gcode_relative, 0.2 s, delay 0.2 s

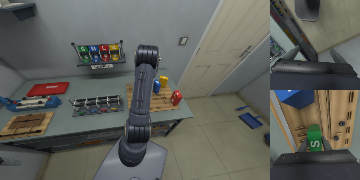R 204 -626 121, -1 0 -100, -48 88 1, 46. L 409 175 302, 0 0 -100, 0 100 0, 110. Base. Head -63 49. Camera 7 -71 737, 29 -59 -75, -89 -45 0

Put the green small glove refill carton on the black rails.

T1 G91 G1 X-0.5 Y0.2 Z-0.2 A0.2 B0.1 C0.0 S40.5
